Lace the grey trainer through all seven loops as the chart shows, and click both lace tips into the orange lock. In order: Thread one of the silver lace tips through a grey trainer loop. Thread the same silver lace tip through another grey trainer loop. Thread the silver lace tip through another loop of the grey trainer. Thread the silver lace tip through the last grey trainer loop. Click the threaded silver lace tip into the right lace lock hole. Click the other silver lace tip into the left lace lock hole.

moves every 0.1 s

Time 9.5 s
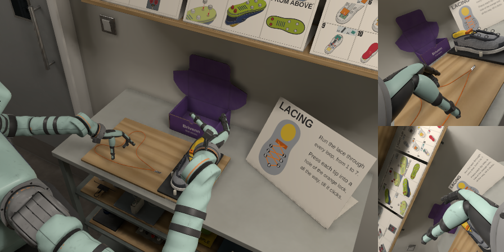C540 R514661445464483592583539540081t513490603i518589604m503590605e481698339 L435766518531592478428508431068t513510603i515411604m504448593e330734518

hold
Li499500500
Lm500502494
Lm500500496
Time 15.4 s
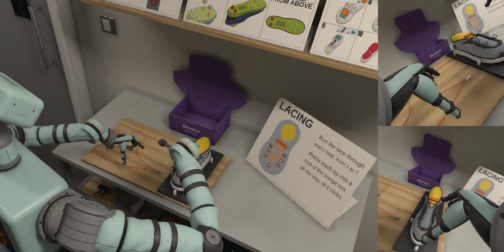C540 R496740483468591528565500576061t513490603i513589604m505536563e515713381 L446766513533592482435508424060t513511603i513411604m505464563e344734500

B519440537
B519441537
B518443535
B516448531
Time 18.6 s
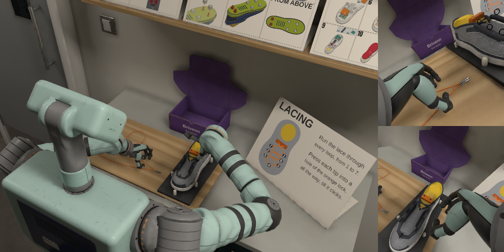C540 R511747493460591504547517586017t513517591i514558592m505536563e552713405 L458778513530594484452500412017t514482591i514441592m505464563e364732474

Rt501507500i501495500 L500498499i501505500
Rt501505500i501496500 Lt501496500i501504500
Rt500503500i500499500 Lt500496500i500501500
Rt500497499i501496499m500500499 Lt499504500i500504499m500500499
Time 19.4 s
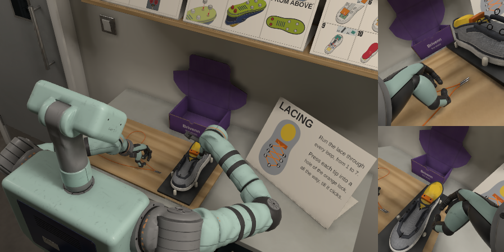C540 R511747493460592504547517586005t515526591i515550592m506536562e552714405 L458778513530594484452500412005t514474591i515449592m505464562e364732474

Rt500501499i500498499m500501500 Lt500499499i500502499m500499500
Rt500501500i500501500 Li500500499m500500501
Rt500502500i500501500 Lt500500499i500501499
Rm500500501 Lt500499500i500499500
L502501499500503501500
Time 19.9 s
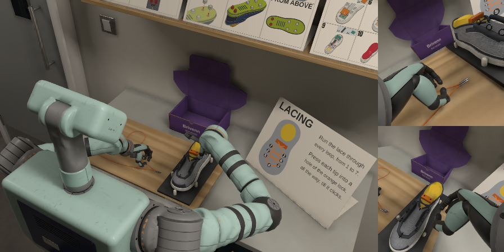C540 R511747493460592504547517586004t515527591i515551592m506537562e552714405 L458778512530594484452500412003t514473590i515450591m505464563e364732474

L506505498499508503500
L509508498498510504500
L509509498497510504500
L507509497498508503500
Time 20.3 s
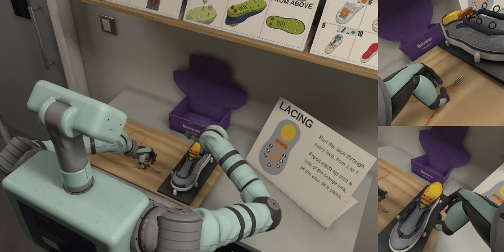C540 R511747493460592504547517586004t515528591i515551592m506537563e552714405 L462782512522595477441495420003t514472590i515449591m505464563e369730478

L503508498
R499498499 L501505499
L499504498
L499503498
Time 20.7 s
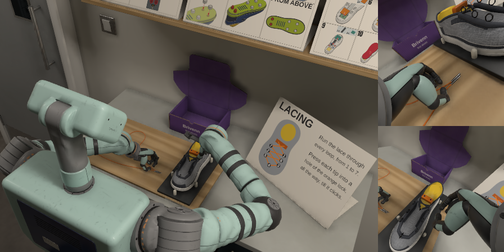C540 R511747493460592504547517586004t515528591i515551592m506537563e552713405 L463785512521595476438493421003t514472590i515449591m505464563e370730478

Li500500501
Lt500499501i500502501
Lt500496501i500504501
hold
Lt500501500i500505500
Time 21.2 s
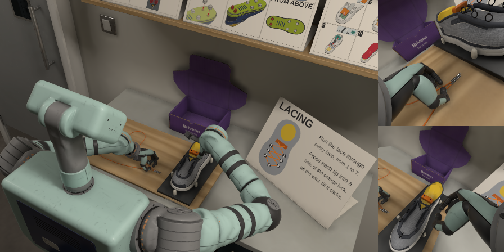C540 R511747493460592504547517587004t515528591i515551592m506537563e552713405 L462785512521595476438494421001t514471591i515451592m505464563e370730478

Li500505500
Li500505500
Li501504500
Li501504500
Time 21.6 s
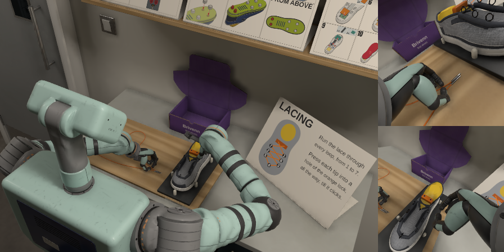C540 R511747493460591504547517586004t515528591i515551592m506537563e552713405 L463785512521595476438494421001t515473590i516455591m505464563e370730478

L499502498i500504500
Li500504499
Lt500498500i500501499
Lt501493499i501505497m500500498
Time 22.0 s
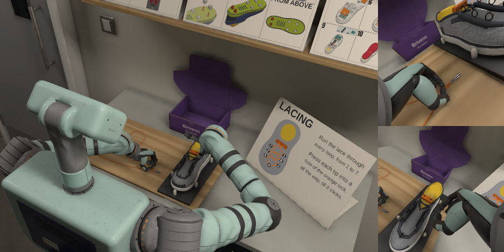C540 R511747493460592504547517586004t515528591i515551592m506537563e552713405 L462785512521595476438494421000t515472589i516460591m505464563e370730478

Lt501489497i502508495m500500497
Lt501488495i502509494
Lt501487495m500500497
L502500504i502509493m500500497
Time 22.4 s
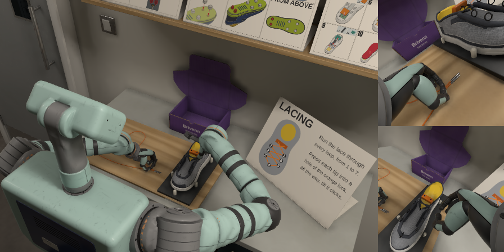C540 R511747493460592504547517587004t515528591i515551592m506537563e552713405 L462785511521595476438494421000t515471589i517461590m505464560e370730478

L503498508
L503498511t501487495m500500497
L503499512i502509493
L503499510t501488495i502509494m500500497
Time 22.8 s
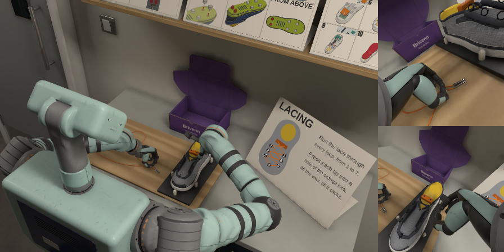C540 R511747493460591504547517586004t515528591i515551592m506537563e552713405 L464785516521595476438493422000t515469590i517461590m505464556e373729480

L502499507t501488494i502509493
L501499504t501492496i501504496m500500501
Lt500498498i499495499
Lt500503500i498489501m500500505
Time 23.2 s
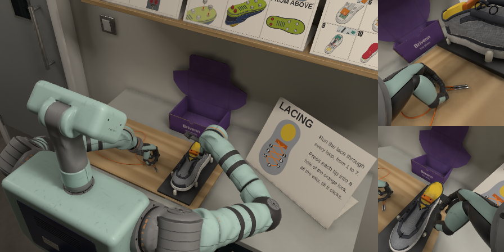C540 R511747493460592504547517586004t515528591i515551592m506537563e552713405 L464785518521595476439493421000t515468590i517460590m506464556e374728481

Lt500504500i498488501
Lt500505501i499492501
Lt500505501m500500502
Lm500500502
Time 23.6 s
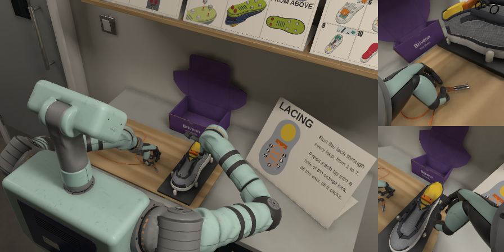C540 R511747493460592504547517586004t515528591i515551592m506537563e552713405 L464785518521595476439493421002t515472590i515449591m506464560e374728481

Lt500503501
L500494499m500500502
L499488499
L494486497501496498500t500499500i500501500
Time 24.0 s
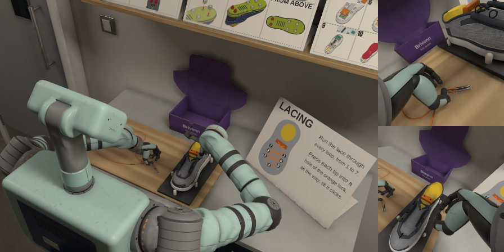C540 R511747493460592504547517586004t515528591i515551592m506537563e552713405 L464783518521595476439494421005t515474591i515449591m506464562e374728481

L490486494502491497500t500498500
L489488493502489496500
L490491494502490495500
L494495497502494497500
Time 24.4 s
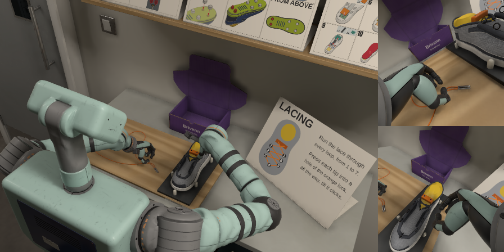C540 R511747493460592504547517587004t515528591i515551592m506537563e552713405 L460778516529594483450499413003t515472591i515449591m506464562e367730477

hold
L501499499
hold
hold
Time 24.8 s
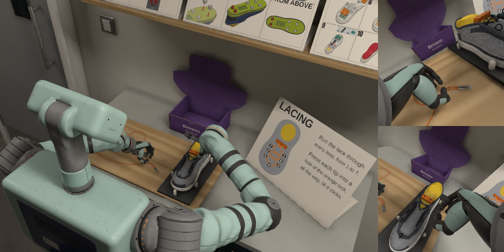C540 R511747493460591504547517586004t515528591i515551592m506537563e552713405 L460778516530594484452500412003t515472591i515449591m506464562e366731476

hold
L489502505500502501500
L480507512501505502500
L478509514501505502500
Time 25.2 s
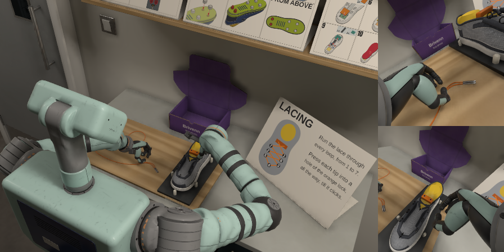C540 R511747493460592504547517587004t515528591i515551592m506537563e552713405 L455780519528595483449500414003t515472591i515449591m506464562e364728477

L481509513501504501500
L488509508501503501500
L495508502
L499506498
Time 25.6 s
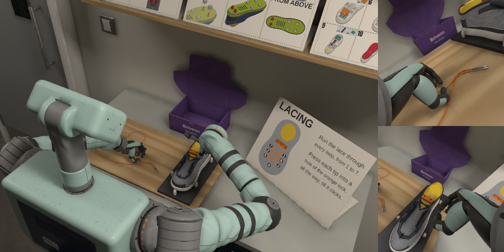C540 R511747493460592504547517586004t515528591i515551592m506537563e552713405 L450784523526595483445500417003t515472591i515449591m506464562e361726478

L501505498
hold
Lt500499501i500502501
Lt500497501i501504501
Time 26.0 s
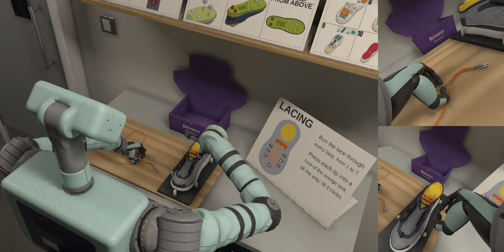C540 R511747493460592504547517587004t515528591i515551592m506537563e552713405 L450785523526595483445500416003t515472590i515450591m506464562e362727477

Li501505500
Lt500496500i501505500
Li500505500
Li500504500
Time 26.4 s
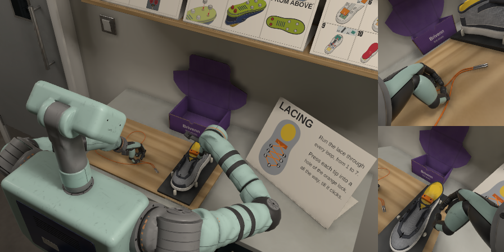C540 R511747493460592504547517587004t515528591i515551592m506537563e552713405 L450785523526595483445500416000t515470590i516455592m506464562e362727477

Lt500497501
L500502498t500496500i501504499
Li501504499
Li500504499
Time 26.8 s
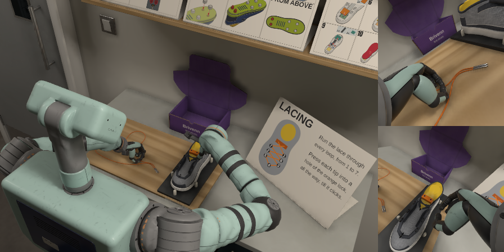C540 R511747493460592504547517587004t515528591i515551592m506537563e552713405 L450785523526595483445500416000t515468590i517458592m506464562e362727477

Lt499499499i500503498
Lt500493496i501508495m500500498
Lt501487493i503512491m500500497
Lt502485492i503514490
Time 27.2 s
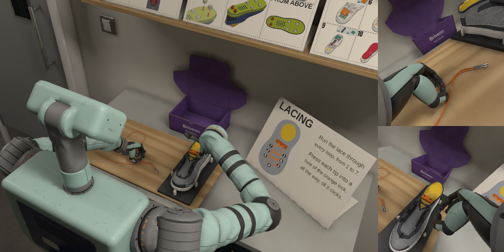C540 R511747493460592504547517586004t515528591i515551592m506537563e552713405 L450785523526595483445500416000t515468590i516458591m506464560e362727477

L501501498m500500497
L503496498m500500497
L505491498
L508483498t501486492i503513490m500500497
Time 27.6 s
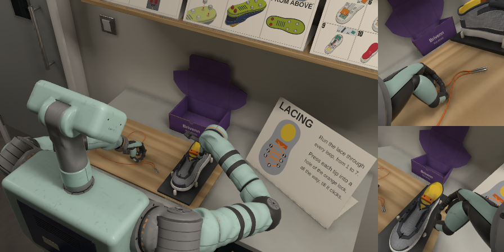C540 R511747494460592504547517586004t515528591i515551592m506537563e552714405 L451783523526595483445500416000t515468590i516458592m506464557e362727478

L510478498t501490495i502509493
L513474500t500492496i501507495m500500497
L515472503
L516474505m500499498
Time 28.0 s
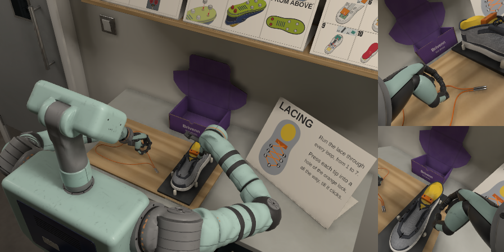C540 R511747493460592504547517586004t515528591i515551592m506537563e552713405 L457773523526595483445500416000t516468591i517458592m506464554e365724481

L515479508
L512486511
L509493513m500499499
L505500514
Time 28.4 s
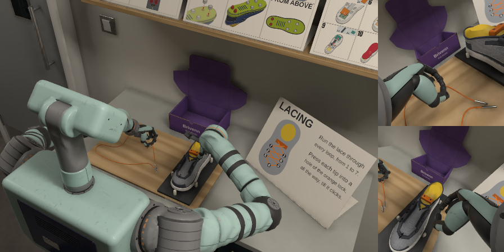C540 R511747493460592504547517586004t515528591i515551592m506537563e552713405 L462768529526595483445500416000t516468591i518458592m506463553e371721485

L502505513
L497510510
L491515508
L486519506
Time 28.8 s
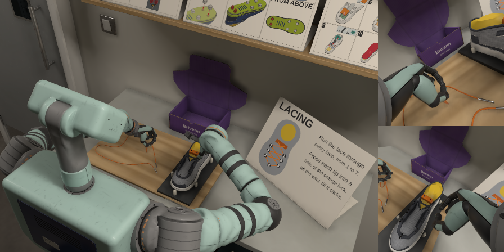C540 R511747493460592504547517586004t515528591i515551592m506537563e552713405 L460774534526595483445500417000t516468591i518458592m506462552e373722485

L484521505
L484520505
L486518504
L489513503
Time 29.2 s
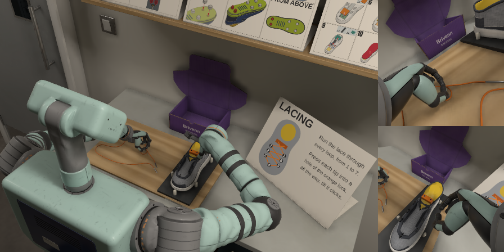C540 R511747493460592504547517586004t515528591i515551592m506537563e552713405 L454783537526595483445500417000t516468591i518458592m506462552e371724483

L491509502i500508494
L495504501t500495497i500505496m500501503
Lt499500498i499498498m500501505
Lt499504500i498492500m500501508
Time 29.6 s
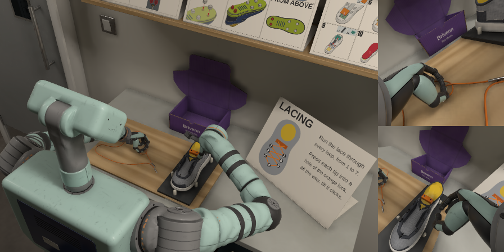C540 R511747493460592504547517586004t515528591i515551592m506537563e552713405 L452785537526595483445500416000t516468590i518457591m506463556e370725483

Lt498505500i497491500m500499506
Lm500500505
hold
hold
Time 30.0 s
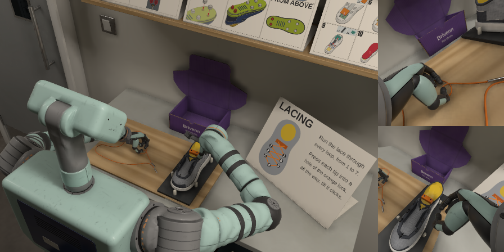C540 R511747493460592504547517586004t515528591i515551592m506537563e552713405 L452785537526595483445500416003t515472590i515449591m506463562e370725483

L500497498
L502490497
L505483495t500499500
L511483489499498499500
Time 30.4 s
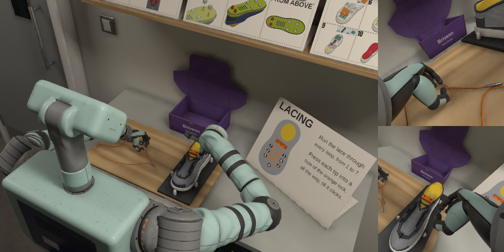C540 R511747493460592504547517586004t515528591i515551592m506537563e552713405 L453781537526595483445500416004t514473590i515449591m506463562e369724483

L516487483499496498500
L517492482499495498500
L515495484499495498500
L509497490499497499500e504502499
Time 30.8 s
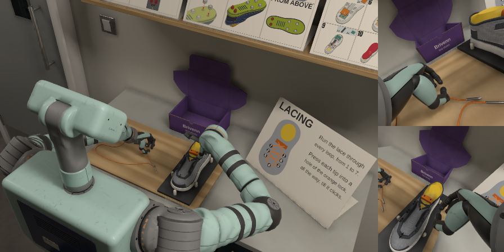C540 R511747493460592504547517586004t515528591i515551592m506537563e552713405 L460778530530594484451500413003t515472590i515449591m506463562e371727481

hold
hold
hold
hold
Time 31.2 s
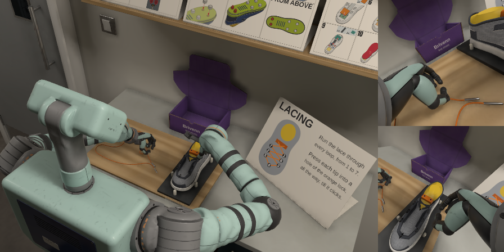C540 R511747493460592504547517586004t515528591i515551592m506537563e552713405 L461778529530594483452500412003t515472590i515449591m506463562e371726482

hold
hold
hold
hold
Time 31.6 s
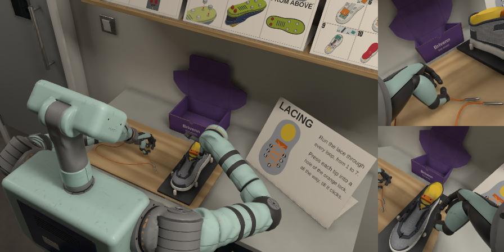C540 R511747493460592504547517586004t515528591i515551592m506537563e552713405 L461778529530594483452500412003t515472590i515449591m506463562e371726482

hold
hold
hold
hold
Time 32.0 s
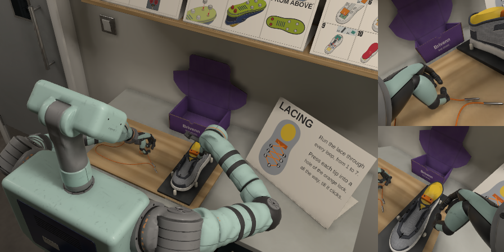C540 R511747493460592504547517586004t515528591i515551592m506537563e552713405 L461778529530594483452500412003t515472590i515449591m506463562e371726482

hold
hold
hold
L500498498500501500500
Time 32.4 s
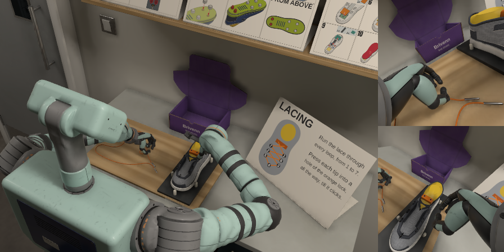C540 R511747493460592504547517586004t515528591i515551592m506537563e552713405 L461778529530594483452500412003t515472590i515449591m506463562e371726482

L500500497501507500500
L500501495501513501500
L500501494501516501500
L500501495500516500500
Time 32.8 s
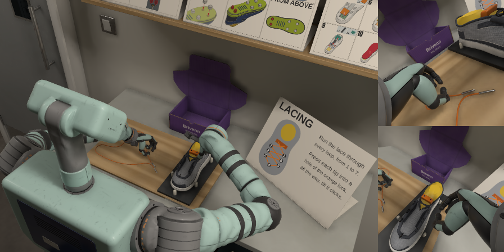C540 R511747493460592504547517586004t515528591i515551592m506537563e552713405 L460779528526594480438500422003t515472590i515449591m506463562e371723484

L500501495500516500500
L500501494501516501500
L501501494501516501500
L501502494501516500500
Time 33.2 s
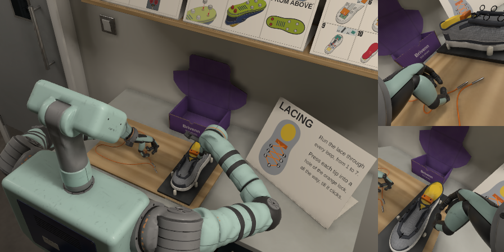C540 R511747493460592504547517586004t515528591i515551592m506537563e552713405 L460780526519595475421500439003t515472590i515449591m506463562e373721486

L500503493501517500500
L500505493501517501500
L500507495500511501500
L499508497
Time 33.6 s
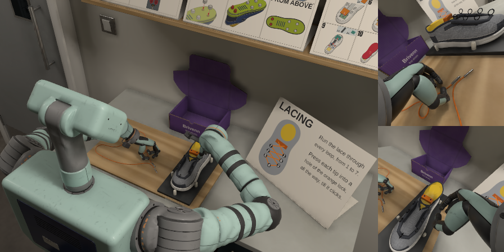C540 R511747493460592504547517586004t515528591i515551592m506537563e552713405 L461783523513595472409500458003t515472590i515449591m506463562e376722486

L499506498
L500504499
L500502499
Lt500500501
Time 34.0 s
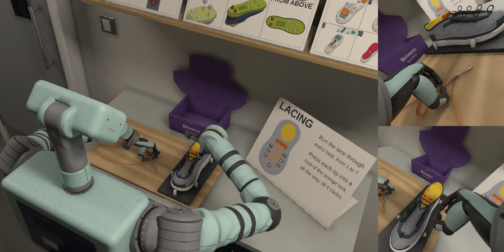C540 R511747493460592504547517587004t515528591i515551592m506537563e552713405 L460785523513595472409500459003t515472590i515449591m506463562e377723485

hold
Lt500499501i500502501
Lt500496501i500504501
hold
